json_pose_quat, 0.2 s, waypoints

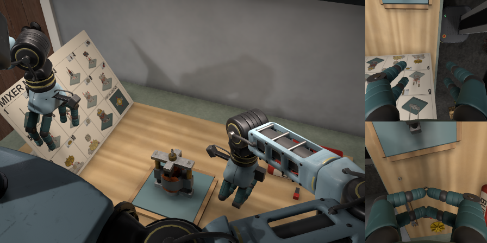R 442 -255 89, 1 0 -100, 97 -24 1, 0, tips 18 -8 109, 19 9 109, -19 6 107, -19 -6 107. L 391 193 215, 1 0 -100, -100 6 -1, 74, tips 18 45 131, 19 -45 131, -19 -45 131, -19 45 131. Base. Camera -116 -324 780, 72 27 -64, 34 -94 -1
{"right": {"position": [0.442, -0.255, 0.089], "rotation": [0.001, 0.787, 0.617, 0.004], "gripper": 0.000, "thumb": [0.018, -0.008, 0.109], "index": [0.019, 0.009, 0.109], "middle": [-0.019, 0.006, 0.107], "ring": [-0.019, -0.006, 0.107]}, "left": {"position": [0.391, 0.193, 0.215], "rotation": [0.000, -0.687, 0.726, -0.004], "gripper": 0.074, "thumb": [0.018, 0.045, 0.131], "index": [0.019, -0.045, 0.131], "middle": [-0.019, -0.045, 0.131], "ring": [-0.019, 0.045, 0.131]}, "base": [0.000, 0.000, 0.000]}

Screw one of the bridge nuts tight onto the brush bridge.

{"right": {"position": [0.443, -0.253, 0.153], "rotation": [0.000, 0.779, 0.627, -0.001], "thumb": [0.018, -0.003, 0.106], "index": [0.019, 0.001, 0.104], "middle": [-0.019, 0.000, 0.104], "ring": [-0.019, -0.001, 0.104]}, "left": {"gripper": 0.075, "thumb": [0.018, 0.046, 0.131]}}
